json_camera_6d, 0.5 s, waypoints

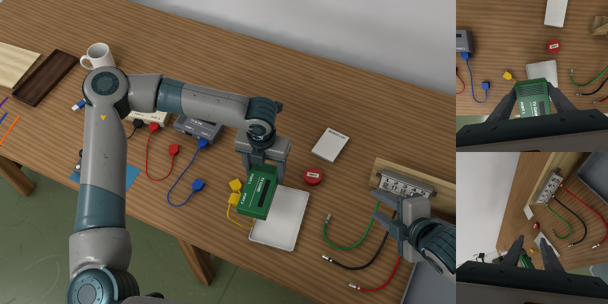R 343 120 1113, -21 -23 95, 10 96 25, 44. L 99 60 1300, 11 54 83, 93 23 -27, 77. Camera 2090, -10 -54 -84
{"right": {"position": [0.343, 0.120, 1.113], "rotation": [0.972, -0.152, 0.179, 0.104, 0.962, 0.253], "gripper": 0.044}, "left": {"position": [0.099, 0.060, 1.300], "rotation": [0.338, -0.810, 0.480, 0.935, 0.229, -0.271], "gripper": 0.077}}

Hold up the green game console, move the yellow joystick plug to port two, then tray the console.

{"right": {"position": [0.343, 0.120, 1.113], "rotation": [0.972, -0.152, 0.178, 0.105, 0.962, 0.252], "gripper": 0.044}, "left": {"position": [0.030, 0.028, 1.262], "rotation": [0.338, -0.806, 0.486, 0.935, 0.231, -0.268], "gripper": 0.067}}
